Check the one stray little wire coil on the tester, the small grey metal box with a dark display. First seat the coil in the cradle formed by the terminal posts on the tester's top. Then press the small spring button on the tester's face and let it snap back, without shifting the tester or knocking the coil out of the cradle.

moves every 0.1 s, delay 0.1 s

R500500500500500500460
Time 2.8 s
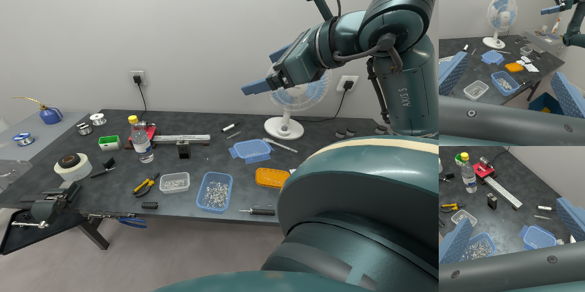C540 R520532357445549567559466573110e598562317 L408547303580507560560493420110e396591221

R500505502500499500460
R500513506499499500460
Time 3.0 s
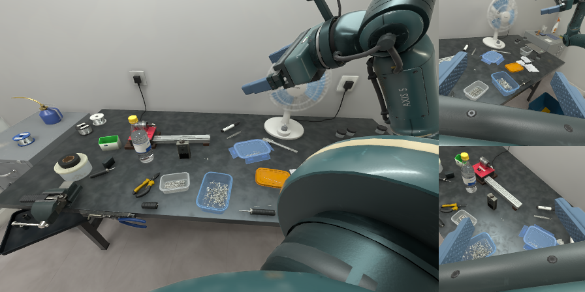C540 R519534357444549567558466574093e598563317 L408547303580507560560493420110e396591221

R501525511497498500460
R502537516496496499460
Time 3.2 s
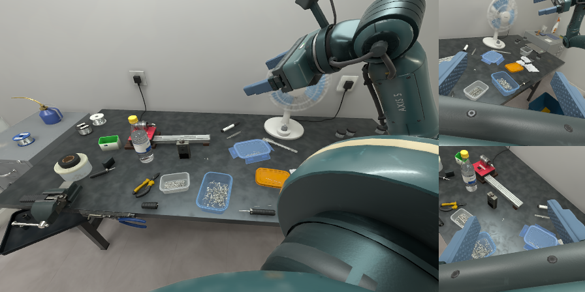C540 R520538359444551565558468575079e598567314 L408547303580507560560493420110e396591221

R502545520496495499460
R502548522495495499460
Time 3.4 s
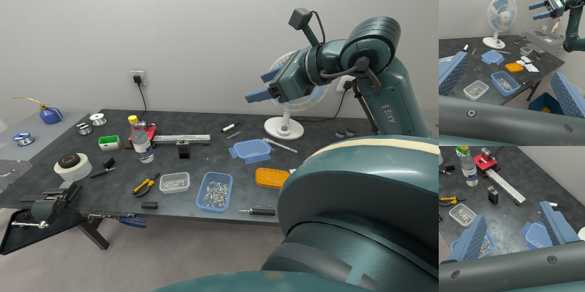C540 R520547364442553561554470578061e598574309 L408547303580507560560493420110e396591221

R502549522495495499467e502518477
R502550522495496499500e502513480
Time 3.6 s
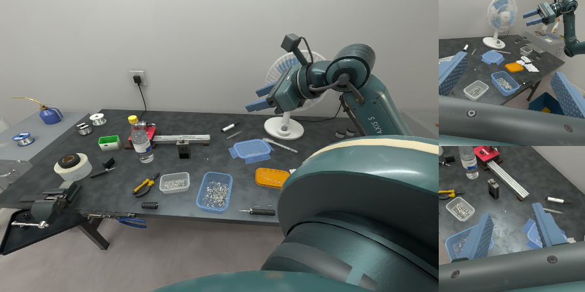C540 R520561370439557556550473582039e599578304 L408547303580507560560493420110e396591221

R502550522495496500500e500510486
R502550523495495500500e499507491
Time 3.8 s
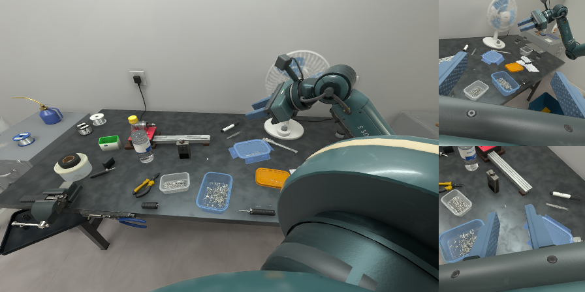C540 R521569373438558553548475584028e599580301 L408547303580507560560493420110e396591221

R499549521495494499500
R494546518495494499500
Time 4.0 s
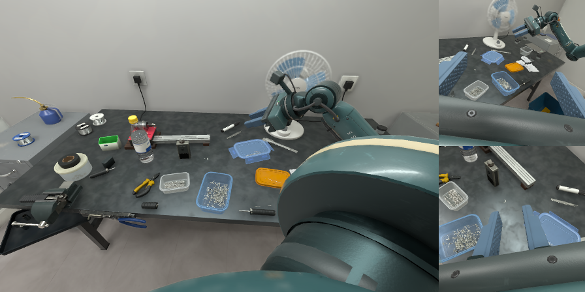C540 R520583379436561546543479588028e598581300 L408547303580507560560493420110e396591221

R488545515494494499500
R482543512493494499500
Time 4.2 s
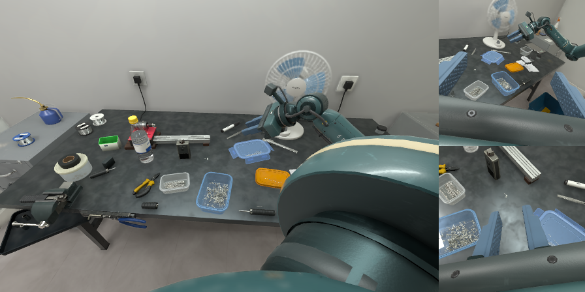C540 R518590382434563542540482590028e597581302 L408547303580507560560493420110e396591221

R474540508492493499500
R467538505492492499500
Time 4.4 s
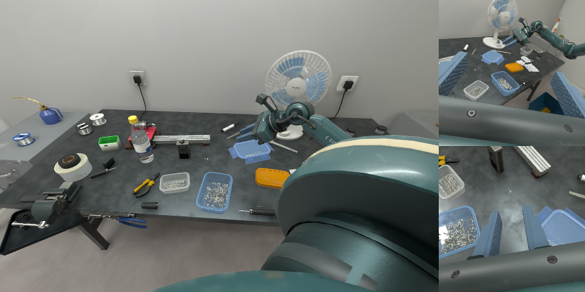C540 R511602384432566532534489594028e596579307 L408547303580507560560493420110e396591221

R464536503492492498500
R463534501492492498500
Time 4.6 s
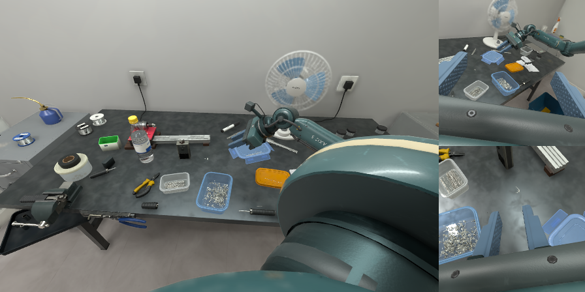C540 R505608384432568526529492595028e593577314 L408547303580507560560493420110e396591221

R468527500493493499500
R477518500495495500500
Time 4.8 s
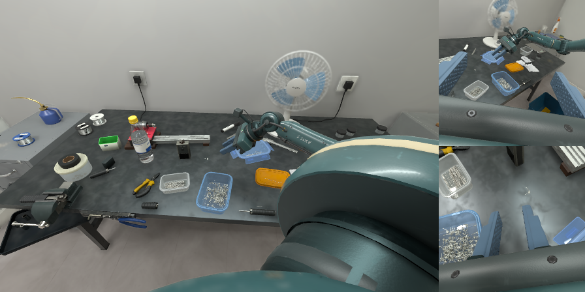C540 R498614385431570519524497597028e587578320 L408547303580507560560493420110e396591221

R486510500497497500500
R494503500
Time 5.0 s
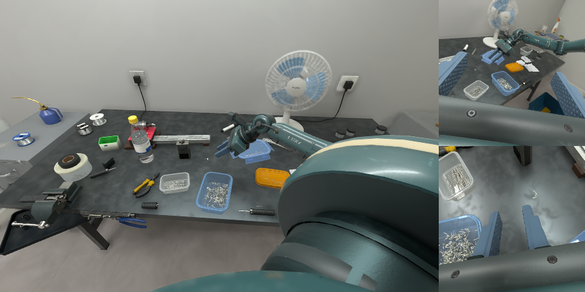C540 R494617385431571515521500598028e584580322 L408547303580507560560493420110e396591221

hold
hold
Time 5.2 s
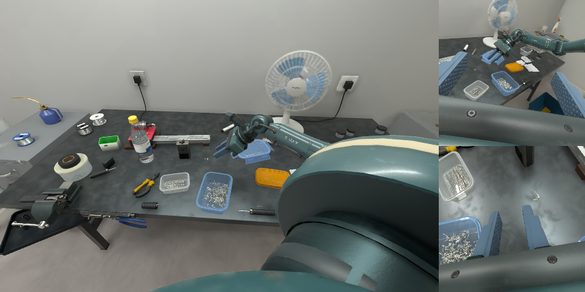C540 R494617385431571515521500598028e584580322 L408547303580507560560493420110e396591221

R500500501
R497504504
R493510509
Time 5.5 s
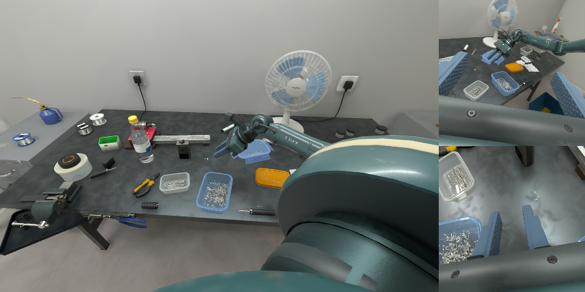C540 R494617385431571515521500598028e583581322 L408547303580507560560493420110e396591221

R489516517
R485521522
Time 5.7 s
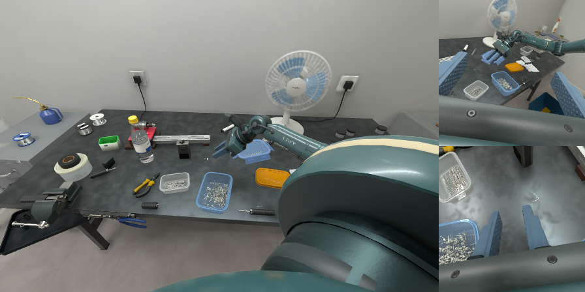C540 R492620388431571515521500598028e579583324 L408547303580507560560493420110e396591221

R483524524
R483523524
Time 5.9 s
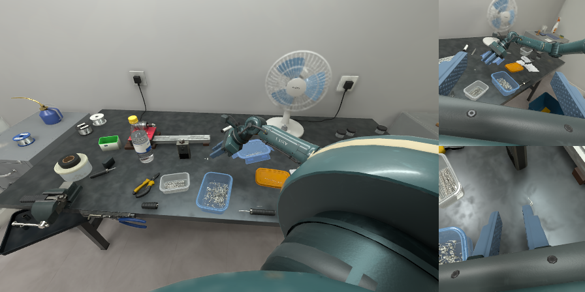C540 R488626394431571515521500598028e572587326 L408547303580507560560493420110e396591221

R487518518
R491512512
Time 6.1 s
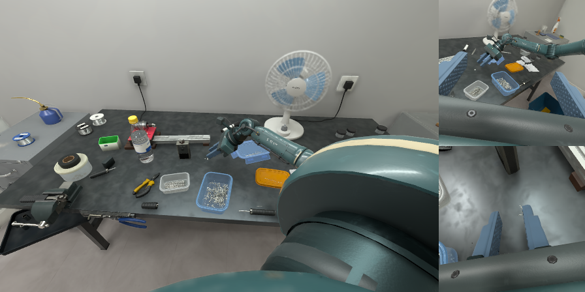C540 R484630398431571514521500598028e566588328 L408547303580507560560493420110e396591221

R496506506
hold
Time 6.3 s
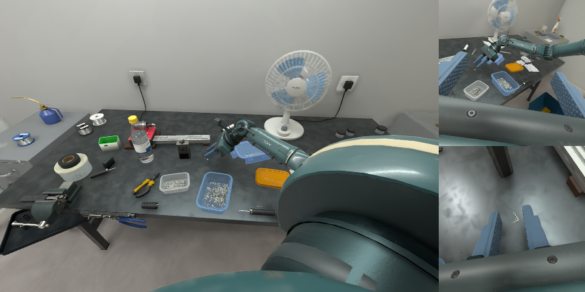C540 R483632399431571514521500598028e563589329 L408547303580507560560493420110e396591221

hold
hold
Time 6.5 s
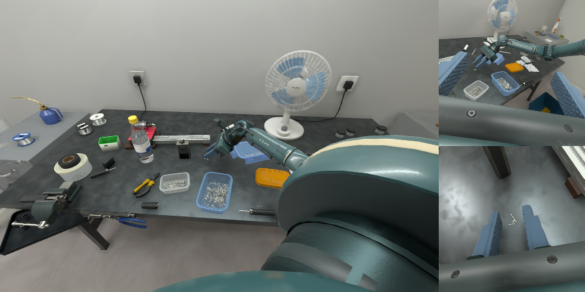C540 R483632400431571515521500598028e563589329 L408547303580507560560493420110e396591221

R499506500
R498511500
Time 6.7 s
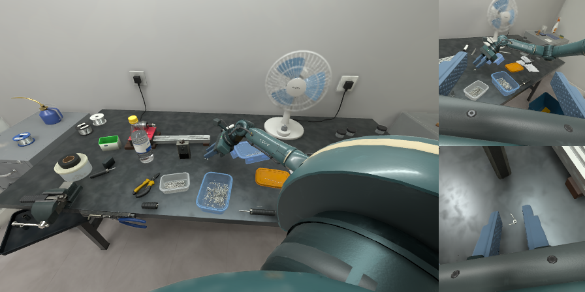C540 R483634400431571515521500598028e563589329 L408547303580507560560493420110e396591221

R498513500
R499511501
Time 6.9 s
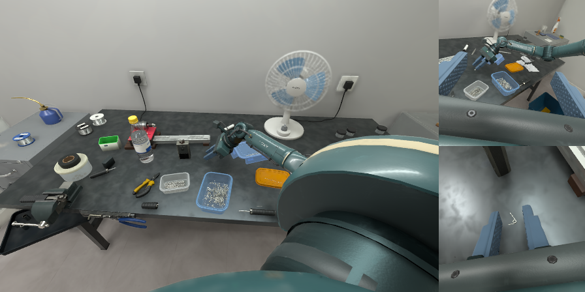C540 R483636400431571515521500598028e562590329 L408547303580507560560493420110e396591221

R499509500
R499507500
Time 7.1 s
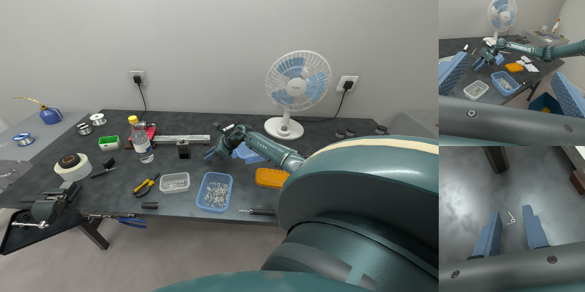C540 R482638400431571515521500598028e561591329 L408547303580507560560493420110e396591221

hold
hold
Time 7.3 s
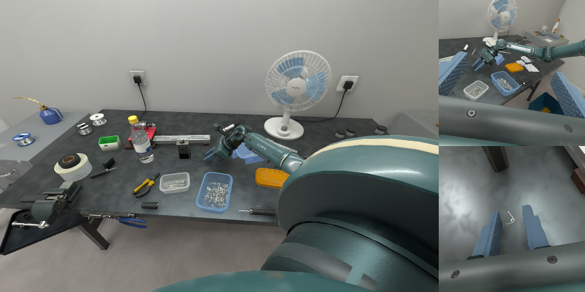C540 R482638400431571515521500598028e561591329 L408547303580507560560493420110e396591221

hold
R499501500
R499499500500500500497
R499499500500500500496
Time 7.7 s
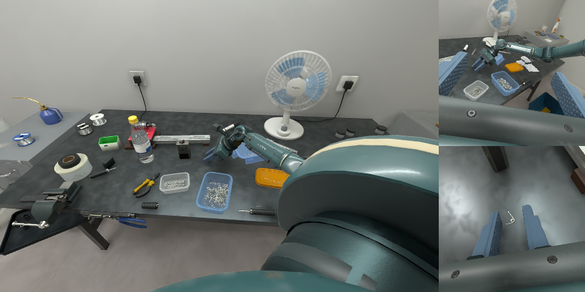C540 R482638400431571515521500598028e561591329 L408547303580507560560493420110e396591221

hold
R500499500500500500497
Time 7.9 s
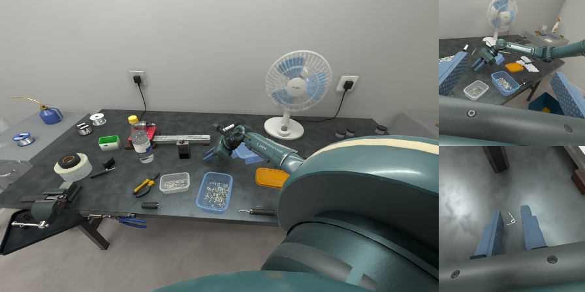C540 R482638400431571515521500598024e561591329 L408547303580507560560493420110e396591221

hold
R500500500500500500497
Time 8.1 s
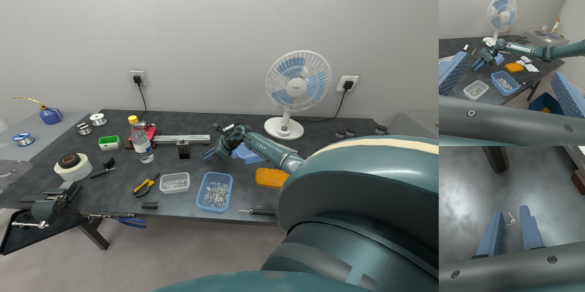C540 R482638400431571515521500598021e561591329 L408547303580507560560493420110e396591221

hold
R500500500500500500497
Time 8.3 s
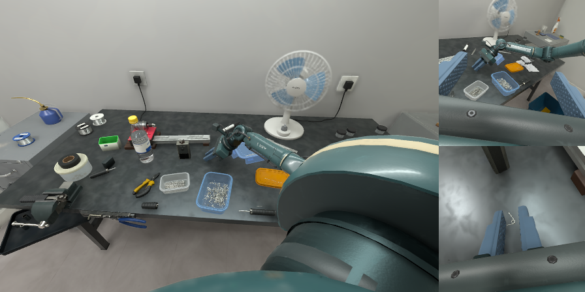C540 R482638400431571515521500598018e561591329 L408547303580507560560493420110e396591221

hold
R500500500500500500497
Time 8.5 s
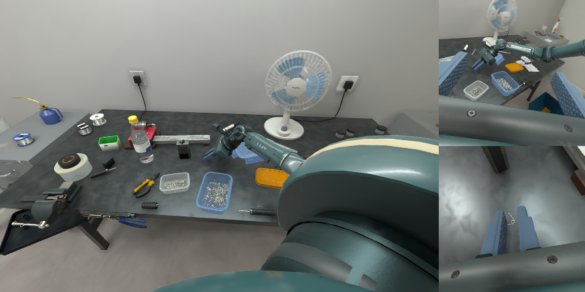C540 R482638400431571515521500598015e561591329 L408547303580507560560493420110e396591221

hold
R500500500500500500497
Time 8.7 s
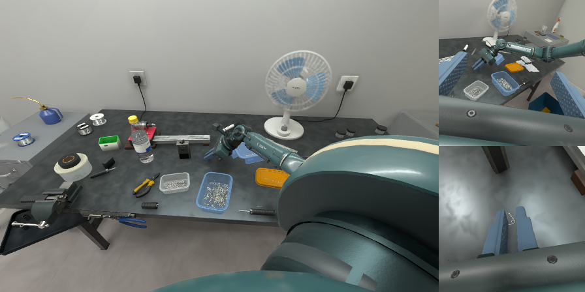C540 R482638400431571515521500598012e561591329 L408547303580507560560493420110e396591221

hold
R500500500500500500497
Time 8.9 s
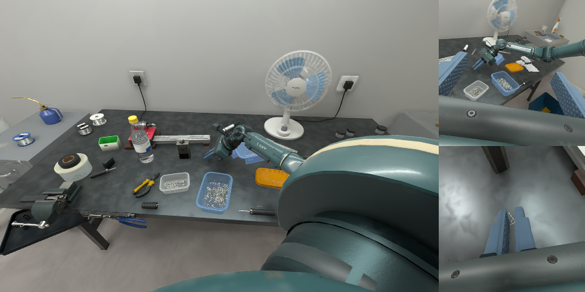C540 R482638400431571515521500598009e561591329 L408547303580507560560493420110e396591221

hold
hold
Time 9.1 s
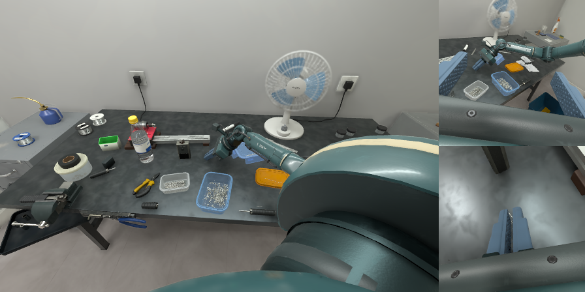C540 R482638400431571515521500598004e561591329 L408547303580507560560493420110e396591221

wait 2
R500493500
R500483500
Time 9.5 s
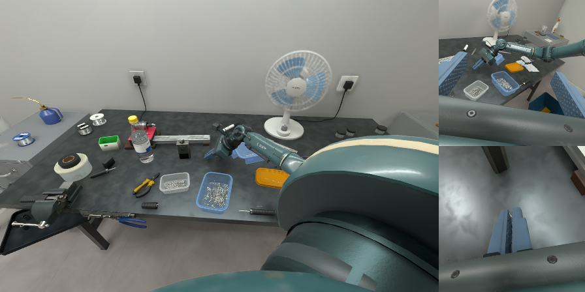C540 R482637400431571515521500598004e561590329 L408547303580507560560493420110e396591221

R497471501500497500500e502493506
R493461502500494501500e498490510
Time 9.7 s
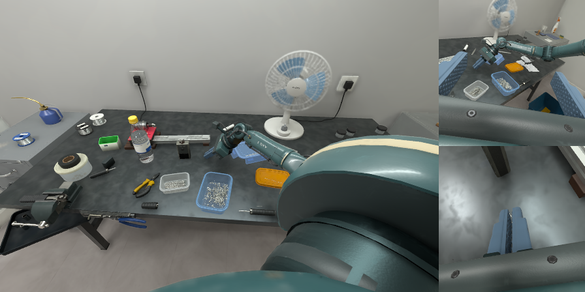C540 R482633400431571514521500598004e562589330 L408547303580507560560493420110e396591221

R489455503500492501500e493487514
R485454503500491501500
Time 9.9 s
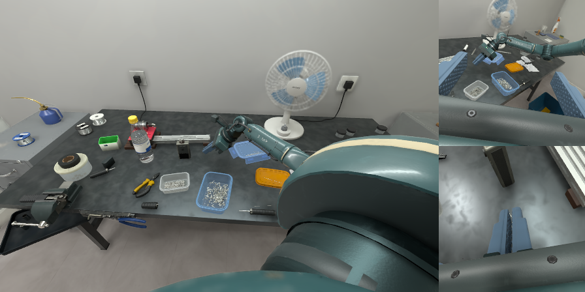C540 R479621401429570510514500599004e561586333 L408547303580507560560493420110e395591221

R479462505500489502500
R474471506500488502500
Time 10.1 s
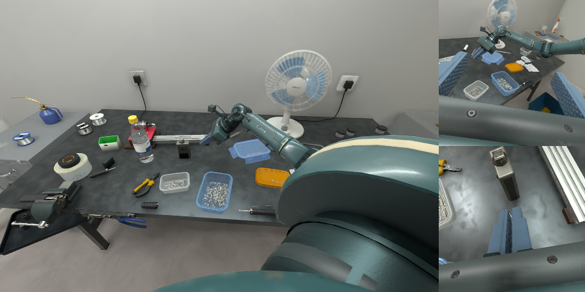C540 R477613401428570506508500600004e556583337 L408547303580507560560493420110e395591221

R476482505500490502500
R482488504500492502500
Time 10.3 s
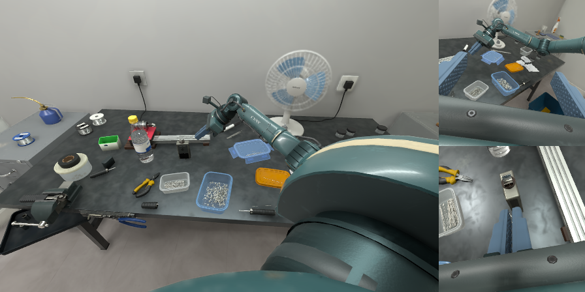C540 R470607403427568498498500600004e549580340 L408547303580507560560493420110e395591221

R491495502
hold
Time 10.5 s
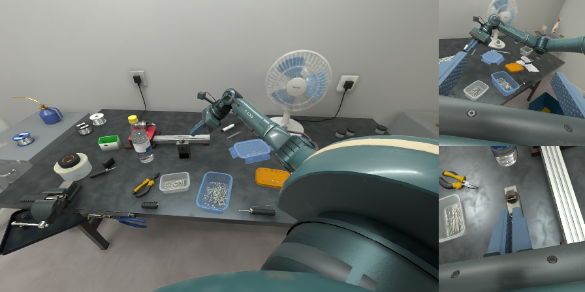C540 R467606403426567495494500600004e546579342 L408547303580507560560493420110e396591221

hold
R494502500
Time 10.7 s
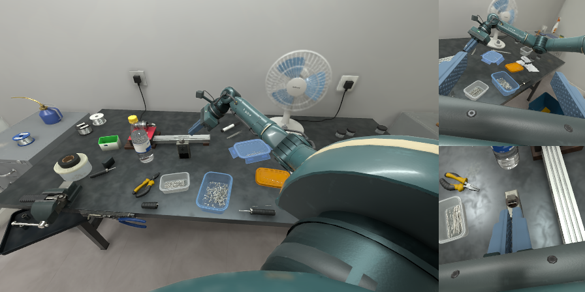C540 R467606403426567495494500600004e546579341 L408547303580507560560493420110e396591221

R486503500
R480505499
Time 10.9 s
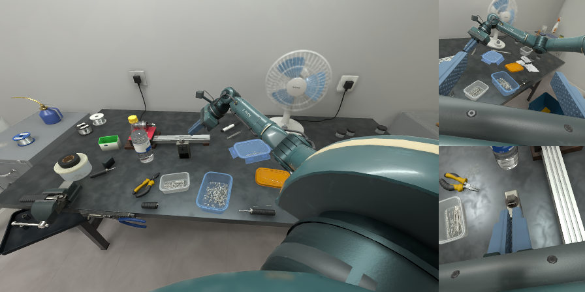C540 R466606403426567496494500600004e544579342 L408547303580507560560493420110e395591221

R478506499
R481508500
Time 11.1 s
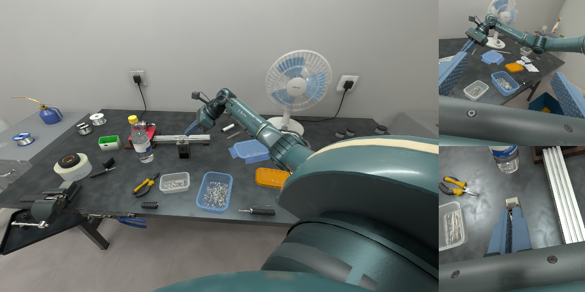C540 R461608403426567495494500600004e540579342 L408547303580507560560493420110e396591221

R486510500
R493510500
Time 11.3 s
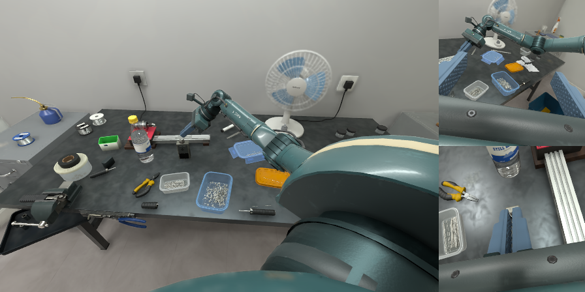C540 R457609403426567495494500600004e537579342 L408547303580507560560493420110e396591221

R498508500
R500506500
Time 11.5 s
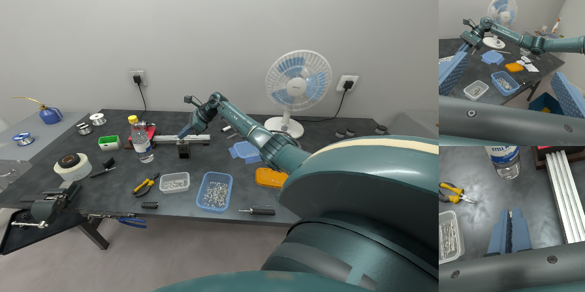C540 R456611403426567496494500600004e537579342 L408547303580507560560493420110e396591221

R500505500
hold
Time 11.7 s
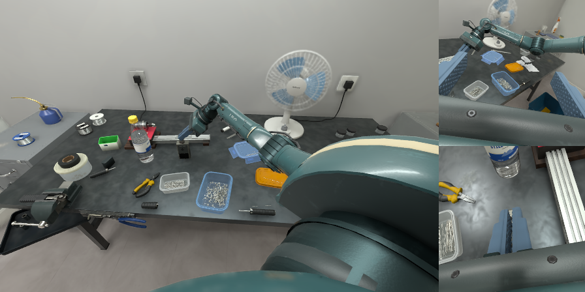C540 R456613403426567496494500600004e536580342 L408547303580507560560493420110e395591221

hold
hold
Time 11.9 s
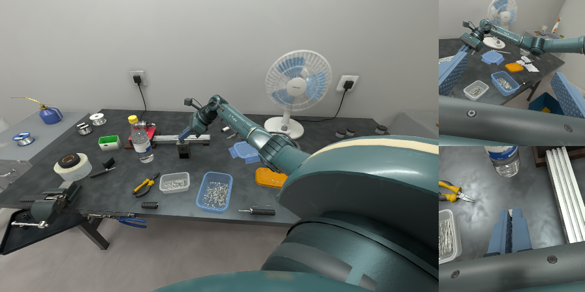C540 R456613403426567496494500600004e536580342 L408547303580507560560493420110e396591221

R500500500500500500537
hold
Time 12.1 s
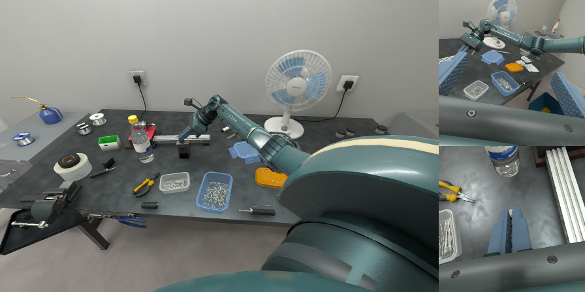C540 R456613403426567496494500600006e536580342 L408547303580507560560493420110e396591221

hold
hold
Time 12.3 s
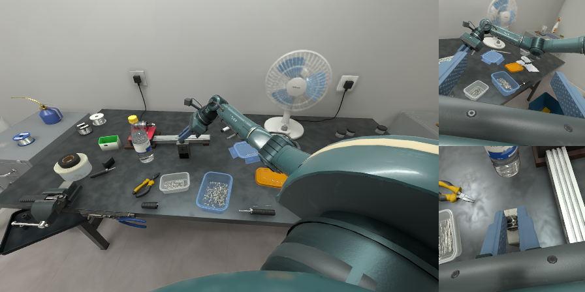C540 R456613403426567496494500600029e536580342 L408547303580507560560493420110e396591221

hold
hold
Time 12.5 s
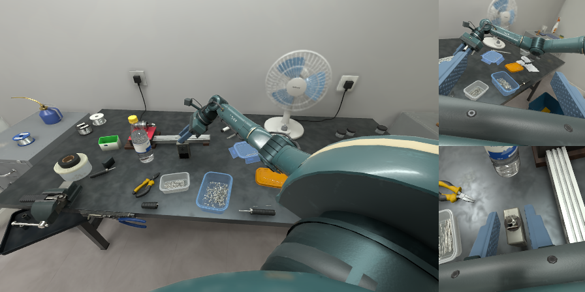C540 R456613403426567496494500600041e536580342 L408547303580507560560493420110e396591221

hold
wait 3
R500507499
